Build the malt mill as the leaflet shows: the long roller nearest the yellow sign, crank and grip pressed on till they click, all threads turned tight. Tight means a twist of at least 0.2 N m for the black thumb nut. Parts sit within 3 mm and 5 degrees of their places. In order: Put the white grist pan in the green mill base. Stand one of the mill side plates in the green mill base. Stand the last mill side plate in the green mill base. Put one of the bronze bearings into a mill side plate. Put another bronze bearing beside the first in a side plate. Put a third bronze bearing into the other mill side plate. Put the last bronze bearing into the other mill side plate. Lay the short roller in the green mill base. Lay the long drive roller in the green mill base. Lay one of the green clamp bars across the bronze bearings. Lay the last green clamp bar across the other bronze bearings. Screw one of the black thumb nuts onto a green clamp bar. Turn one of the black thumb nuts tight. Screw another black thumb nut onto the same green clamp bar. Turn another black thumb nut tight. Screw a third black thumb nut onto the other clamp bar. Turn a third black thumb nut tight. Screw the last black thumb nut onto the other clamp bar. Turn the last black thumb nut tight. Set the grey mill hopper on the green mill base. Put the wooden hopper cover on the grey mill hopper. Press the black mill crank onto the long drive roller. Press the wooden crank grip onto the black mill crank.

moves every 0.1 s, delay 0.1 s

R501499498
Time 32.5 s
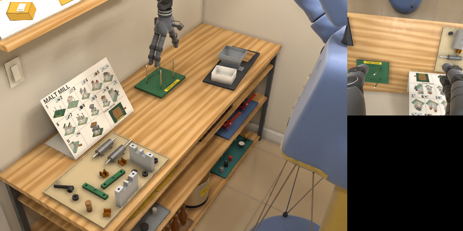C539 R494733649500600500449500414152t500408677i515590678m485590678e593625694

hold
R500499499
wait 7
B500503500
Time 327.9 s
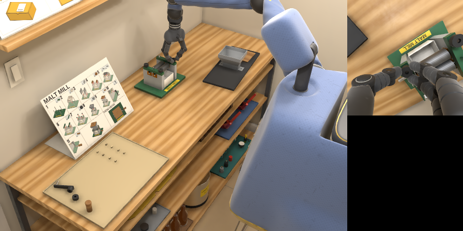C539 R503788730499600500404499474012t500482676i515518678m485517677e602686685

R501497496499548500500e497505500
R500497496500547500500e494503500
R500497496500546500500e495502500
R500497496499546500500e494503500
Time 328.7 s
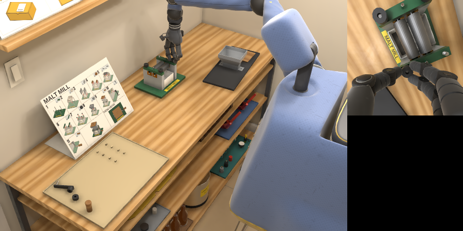C539 R503788728499600500460500591012t500483676i515519678m485517677e603688685

R500497498500511500500
Rt500509496i500490497m500493498
Rt500507497i500492497m500495499
Rt500506498i500493498m500496499
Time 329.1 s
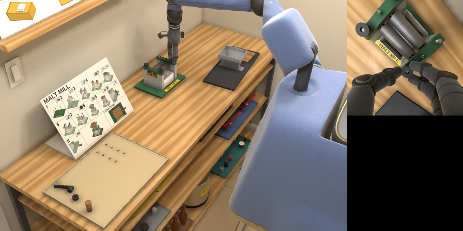C539 R503788728499600500485500599012t500483676i515519678m485517678e602689685

Rt500503499i500497499m500498499e494498499
R501496498500498500500t500499500i500501500m500500499
R501496498500482500500t500498500i500502500m500502500e496493498
R502497499500463500500t500497500i500503500m500503500
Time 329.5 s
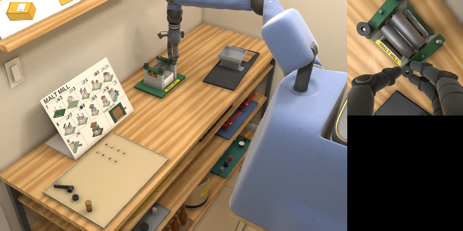C539 R503788728499600499480500598015t500481676i515520679m485519678e602687685

R501496499501453500500t500496500i500503500m500504500
R501497499501452500500t500495500i500503499m500505500
R501498500500452500500i500501499m500505500e495494498
R501499500500451500500m500502500
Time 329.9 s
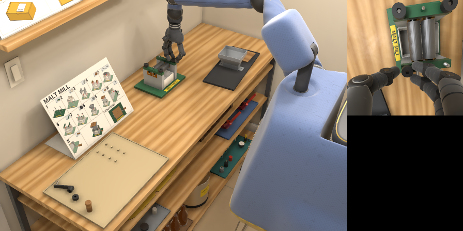C539 R503787729499600500422500563024t500476676i515524678m485523678e602684684

R501498500501451500500t500499500
R501498500501452500500e494494498
R500498500500452500500
R500498500500452500500
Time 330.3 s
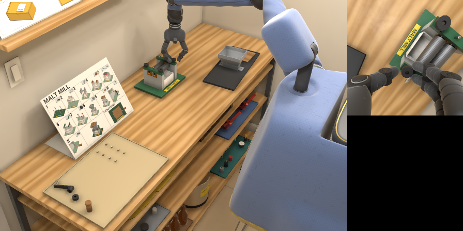C539 R504787729500600499400499494027t500475676i515524678m485525678e601680684

R500498500501451500500e494492497
R500498500501451501500
R499497499501452500500
R499498499501452500500e490493497
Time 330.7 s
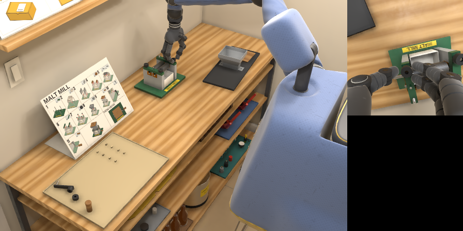C539 R503787730499600499430499429027t500475676i515524678m485525678e600676683

R498498499501452500500
R499498499500451500500e490491496
R499498499500450500500
R499497498501450500500
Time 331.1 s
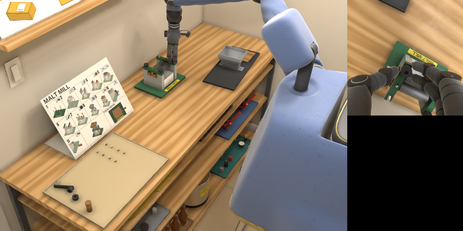C539 R503787730500600499496499400027t500475676i515524678m485525678e597672681

R499498497501450500500e491490495
R499498497501449501500
R499497498501449501500
R500498497501450500500e488488494
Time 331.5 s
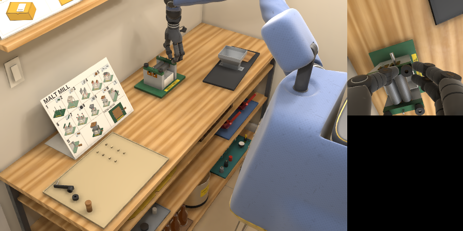C539 R502787730499600500567500426027t500475676i515524678m485525678e595666679

R499498497501451500500
R500497497500452500500e491494496
R501498497500452500500e495501499
R501499497501452500500e497505501
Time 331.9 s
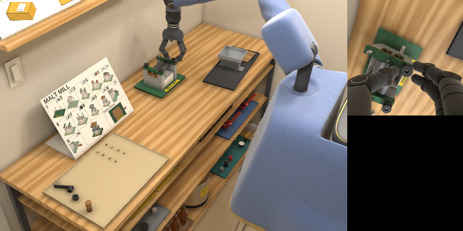C539 R502787729500600500600500490027t500475676i515524678m485525678e593660677

R501498497501451500500e498504501
R501498497500451500500e497503500
R501498497500452500500e497503500
R502498497500452500500e498505501
